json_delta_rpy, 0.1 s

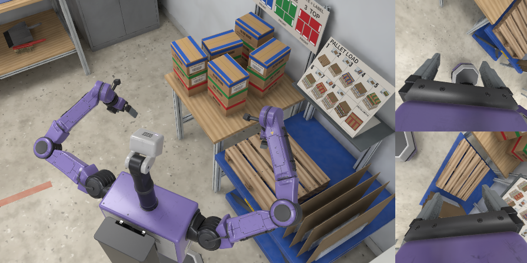R 516 -288 486, 31 9 -95, 92 23 33, 94. L 446 362 389, 34 -19 -92, -7 -98 18, 94. Base. Camera -400 -431 1705, 54 27 -80, 43 -90 -2

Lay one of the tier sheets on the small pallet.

{"right": {"position": {"x": 11.3, "y": -25.8, "z": -5.1}, "rotation": {"roll": 3.8, "pitch": -0.9, "yaw": -11.2}}}
